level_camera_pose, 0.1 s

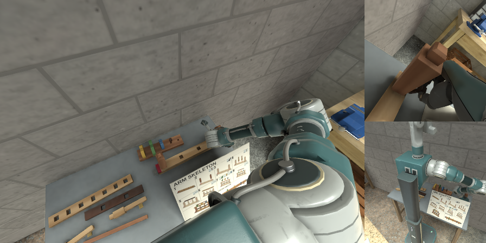R 220 772 368, -1 100 6, 89 -2 46, 2, tips 15 35 124, 16 60 125, 7 45 63, -10 43 56, -22 42 51. Base. Head -27 56. Camera 866, 0 83 56, 100 0 0
R555693342499600506589498546002t500500500i500500500m500500500r500500500l500500500 B500500500 E500500

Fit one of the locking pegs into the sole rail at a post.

R555694342499600505589499546000t502516494i503483493
